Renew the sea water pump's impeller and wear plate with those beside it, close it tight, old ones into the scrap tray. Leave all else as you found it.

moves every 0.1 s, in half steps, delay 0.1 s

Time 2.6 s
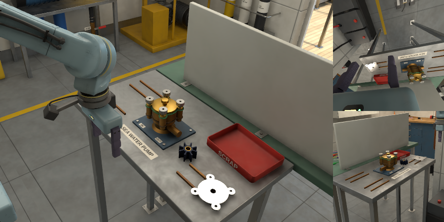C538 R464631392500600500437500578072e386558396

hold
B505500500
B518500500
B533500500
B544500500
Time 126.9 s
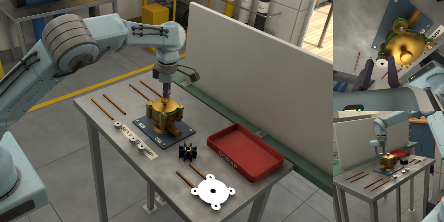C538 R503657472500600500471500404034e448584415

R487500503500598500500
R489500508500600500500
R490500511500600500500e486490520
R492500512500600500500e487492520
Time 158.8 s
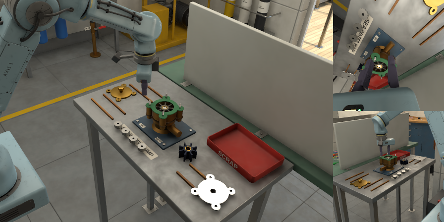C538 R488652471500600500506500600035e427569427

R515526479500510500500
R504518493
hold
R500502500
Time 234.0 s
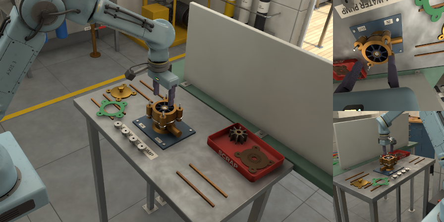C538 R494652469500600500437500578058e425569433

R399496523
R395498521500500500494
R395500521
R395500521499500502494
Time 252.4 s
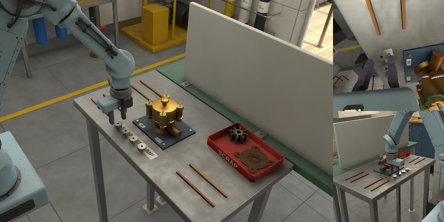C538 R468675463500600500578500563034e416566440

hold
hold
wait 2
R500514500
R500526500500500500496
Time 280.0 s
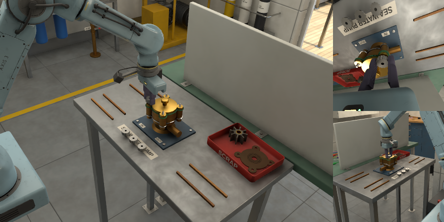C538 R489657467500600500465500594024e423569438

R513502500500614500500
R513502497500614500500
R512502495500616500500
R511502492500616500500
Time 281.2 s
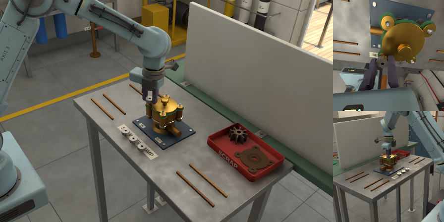C538 R493657462500600500575500433024e417575458

R496502495500532500510
R498502499
hold
hold
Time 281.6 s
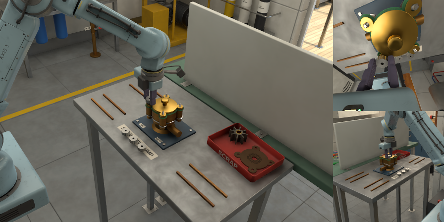C538 R492657461500600500556500417035e416575460

R500500500500496500500
R505500503500460500500
R512500504500412500500
R512500508500386500500
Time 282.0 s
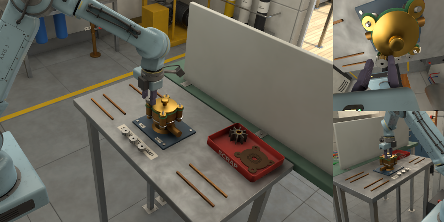C538 R493657462500600500573500432035e418574457

R509500513500384500500
R503500515500386500500
R501498516500382500500
R495498515500382500500
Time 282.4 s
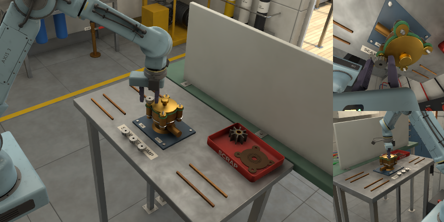C538 R494657464500600500599500513035e422573450

R492500516500382500500
R489500512500386500500
R487500509500384500500
R484500505500386500500
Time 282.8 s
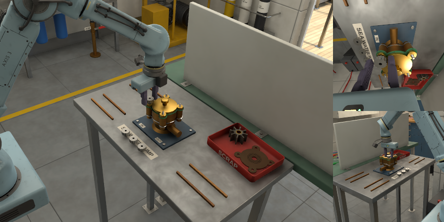C538 R492657468500600500551500586035e423571443

R486500502500388500500
R485500499500390500500
R484500496500390500500
R486500493500392500500
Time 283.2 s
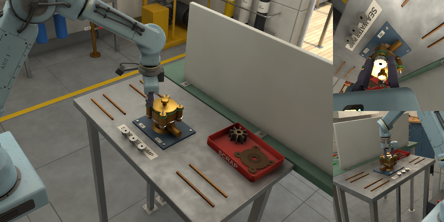C538 R489657468500600500468500595035e423569437

R489500490500394500500
R492500489500396500500
R493500487500394500500
R496500487500394500500
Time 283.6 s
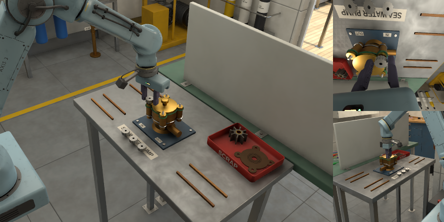C538 R487657466500600500409500541035e424567431

R499498484500394500500
R501500485500396500500
R505500487502396501500
R506500488502398501495
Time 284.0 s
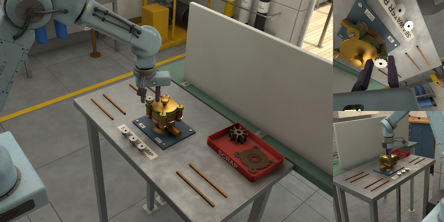C538 R487657462500600499407500463035e425567425

R512500490500396500500
R513500496500396500500
R512500499500418500488
R505500498500462500500
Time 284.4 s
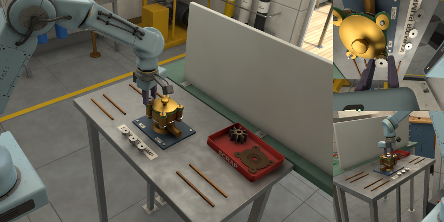C538 R489657461500600500460500409028e429569421

R500500500500490500500
hold
hold
R498500499500502500490
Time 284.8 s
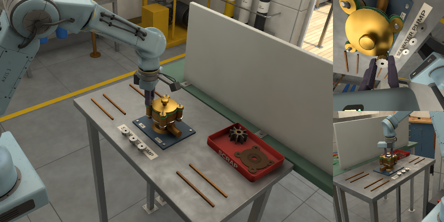C538 R490657461500600500469500405025e429569420

hold
hold
R495500502500544500500
R491500504500590500500
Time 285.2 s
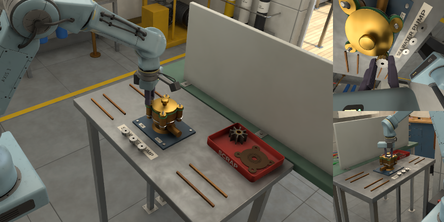C538 R489657461500600500465500406024e429569421

R491500509500606500500
R493500510500606500500
R495500511500606500500
R496500512500606500500
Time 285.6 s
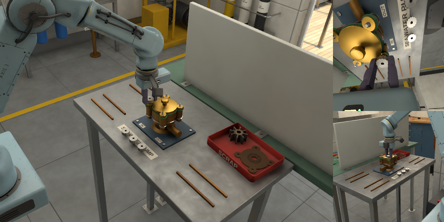C538 R488657463500600500409500460024e426568427

R499500511500606500500
R501500512500606500500
R504502511500606500500
R506502510500606500500
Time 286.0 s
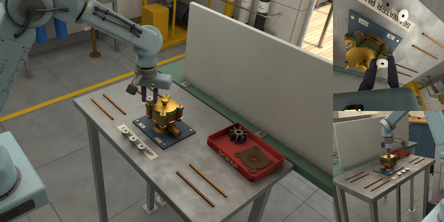C538 R488657465500600500408500538024e424568432

R509502509500604500500
R510502507500606500500
R511502505500606500500
R512502504500606500500
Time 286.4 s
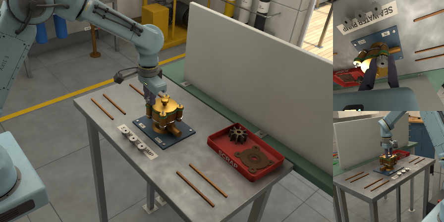C538 R489657467500600500463500593024e423569438

R511502501500606500500
R512502499500604500500
R511502496500604500500
R510502494500604500500
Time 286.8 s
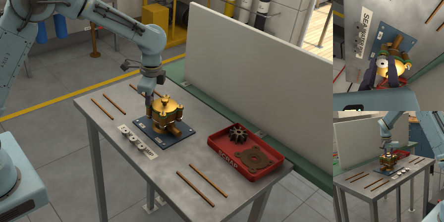C538 R492657467500600500542500591024e422570444

R509502491500604500500
R507502490500604500500
R505502491500592500500
R502502492500580500500
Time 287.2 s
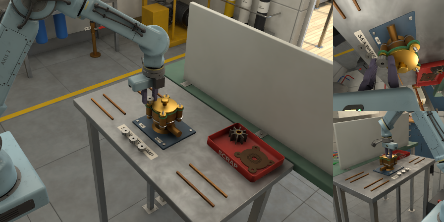C538 R493657465500600500594500535024e421572449

R501502494500560500500
R500502496500540500500
R499502497500520500500
hold
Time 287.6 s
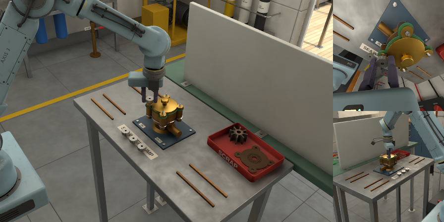C538 R493657464500600500600500496024e420573452

hold
R500502500500500500510
hold
hold
hold
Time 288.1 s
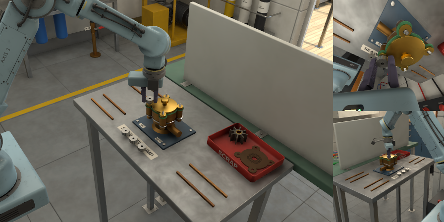C538 R493657464500600500600500495025e420573452

hold
hold
hold
hold
R503480499
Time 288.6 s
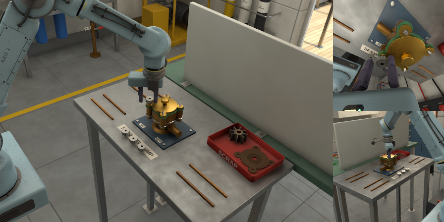C538 R494657464500600500600500495035e420573452

R503462495500498500500
R489462477500484500500
R473474455500468500500
R458490436500452500500
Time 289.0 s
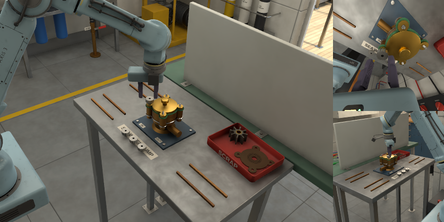C538 R492651460500600500600500503035e416568446

R450512430500442500500
R459546443500436500500
R475574465499436502500
R490588484499452502500
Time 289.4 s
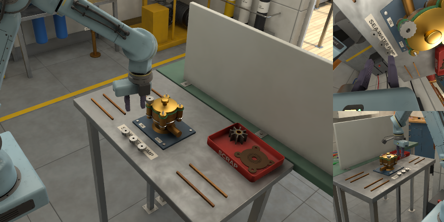C538 R483657447501600500589499546035e414565438

R496588494500470500500
R500570500500486500500
R499546502
R499522502
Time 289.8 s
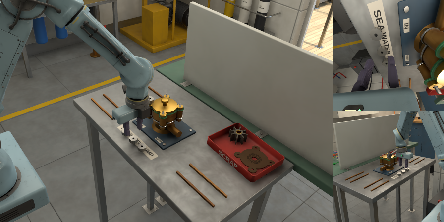C538 R482674446500600500578500563035e422569441

R500506500
R501500498500500500500
hold
hold
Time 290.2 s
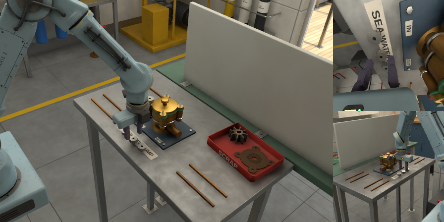C538 R482676446500600500578500563035e422569441

hold
hold
R500512500
R499526497500500500495
R497528496
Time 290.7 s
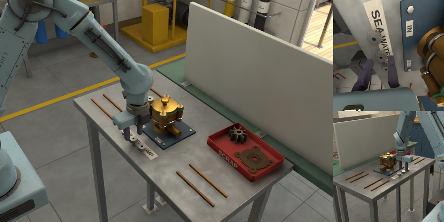C538 R482678446500600500578500563034e424571441

R496522495
R495512497
hold
hold
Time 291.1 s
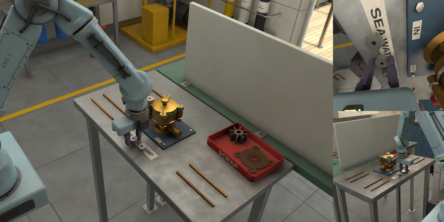C538 R481681445500600500578500563030e425571442

R500500500500500500488
hold
hold
hold
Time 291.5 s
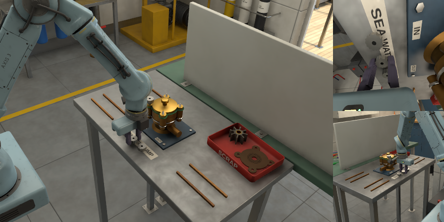C538 R481681445500600500578500563026e425571442

hold
hold
R502500501500500500490
hold
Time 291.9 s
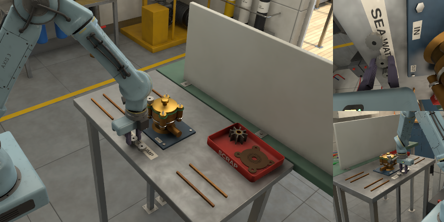C538 R481681445500600500578500563025e425571442

R500500500
hold
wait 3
R500476500
R500448500500498500500
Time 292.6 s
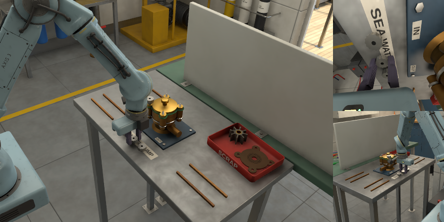C538 R481681445500600500578500563025e424571441

R500420500500488500500
R500404500500472500500
R502398501500442500500
R504404502500416500500
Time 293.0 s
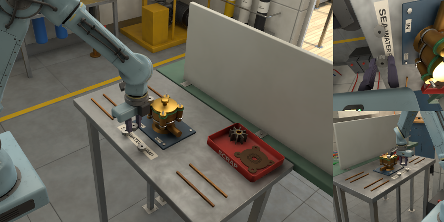C538 R481662445500600500566500575025e414564434

R513430505500404500500
R522452509500398500500
R531478514500400500500
R537492516500398500500
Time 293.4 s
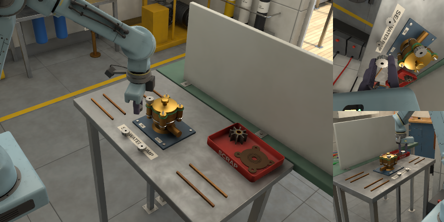C538 R485648447500600500498500600025e414563430

R538500517500398500500
R538502517501400498500
R538502517501398498500
R538500517500398500500
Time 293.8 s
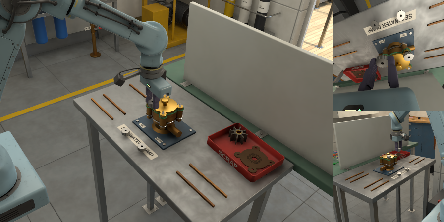C538 R493648450500600500429500570025e422566429

R540500518500398500500
R539500515501398498500
R539500515501398498500
R538500517500398500500
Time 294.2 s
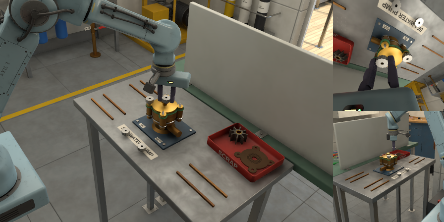C538 R502648454500600500400500500025e431571427

R540500518500398500500
R538502517500398500500
R535508515500408500500
R522526509502442501500
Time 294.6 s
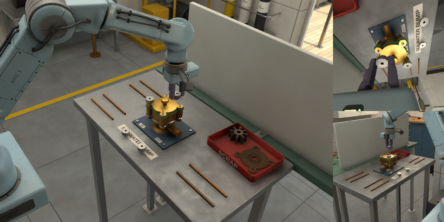C538 R511648458500600499428500430025e440577426

R510532503502472501500
R504518502
hold
R500500500
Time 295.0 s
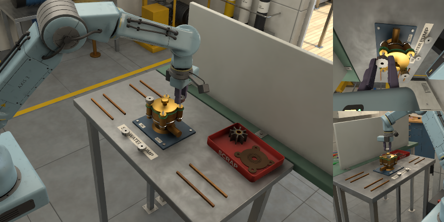C538 R513653459500600500444500417025e443579425

hold
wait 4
R498502499
R498504499
R498506499
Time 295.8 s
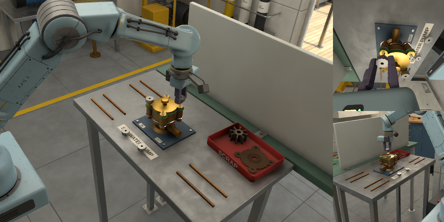C538 R513654459500600500443500418025e442579425

R500508500
R500508500
R500508500
R500508500
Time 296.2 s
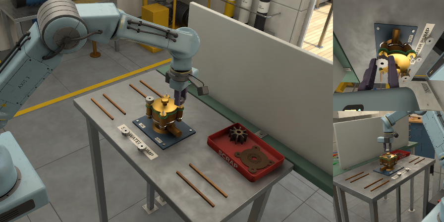C538 R513655459500600500443500418025e443580425

R500506500
R500504500
hold
hold
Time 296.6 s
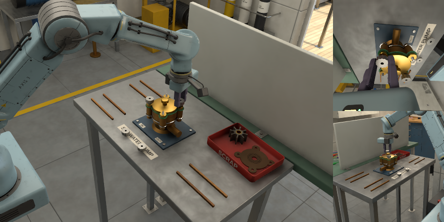C538 R513656459500600500443500418025e443580425

R496502503500544500500
R494502508500590500500
R495502511500606500500
R497502510500606500500
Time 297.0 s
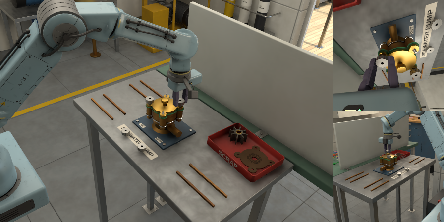C538 R512656460500600500409500458025e441579429

R499502511498606499500
R501502512498604499500
R504502511500608500500
R506502510500610500500
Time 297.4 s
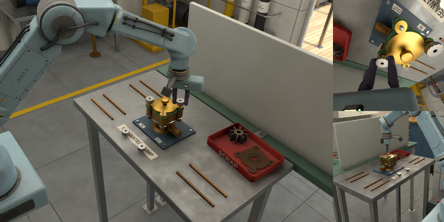C538 R512656463500600500407500537025e439579436

R507502508500610500500
R510502507500612500500
R511502505500610500500
R510502503500612500500
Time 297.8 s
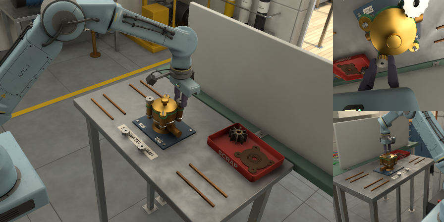C538 R514656464500600500467500594025e439581443

R511502501500612500500
R511502496500612500500
R511504496500614500500
R510504494500618500500
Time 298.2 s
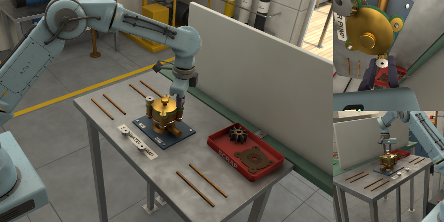C538 R517656464500600500560500580025e439585450

R507504490500618500500
R505504489500616500500
R504504488500616500500
R499504488500616500500
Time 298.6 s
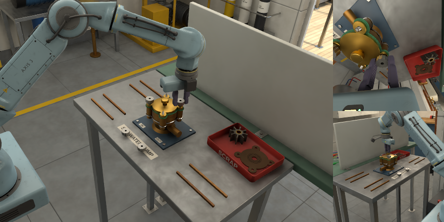C538 R518656462500600500599500514025e438588456

R496504489500616500500
R494504490500616500500e491522540
R493504492500616500500
R490504493500616500500
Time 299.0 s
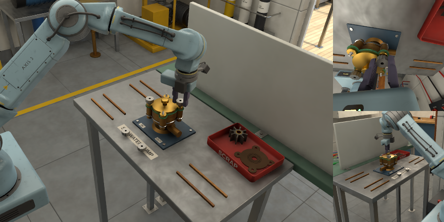C538 R517656459500600500574500433025e436592464

R489504495500608500500
R494504499500562500500
R497504501500520500510
R499504502500502500509
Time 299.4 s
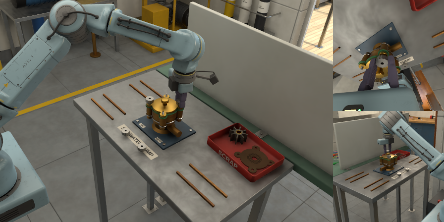C538 R516656458500600500532500405029e435595469

hold
hold
R501500503500488500500
R508500502500444500500
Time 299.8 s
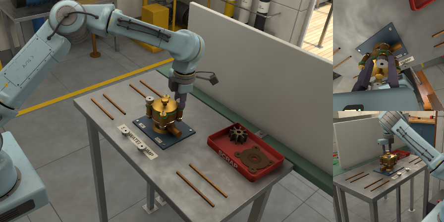C538 R516656458500600499535499406034e435595468

R514498503500402500500
R514498507500384500500
R510498512500382500500
R506500514502384501500
